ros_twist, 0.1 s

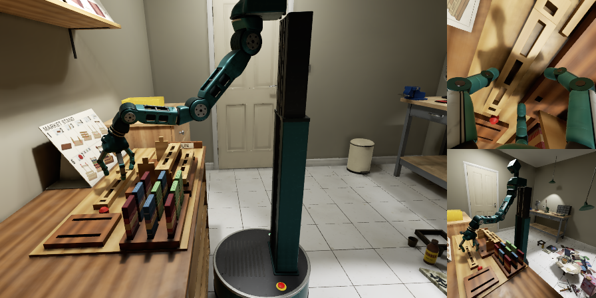R 588 236 79, 0 -1 -100, -100 -8 1, 89, tips 0 -53 152, 46 26 152, -46 26 152. Base. Camera 132 1127 472, 5 -95 -32, -100 -4 -3

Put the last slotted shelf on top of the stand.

twist: {linear: {x: 0.015, y: 0.021, z: -0.054}, angular: {x: 0.03, y: 0.03, z: 0.00}}
gripper: {position: 0.090}
thumb: {thumb_x: 0.000, thumb_y: 0.000, thumb_z: 0.000}
index: {index_x: 0.000, index_y: 0.000, index_z: 0.000}
middle: {middle_x: 0.000, middle_y: 0.000, middle_z: 0.000}
cmd_vel: {linear: {x: 0.000, y: 0.000}, angular: {z: 0.00}}
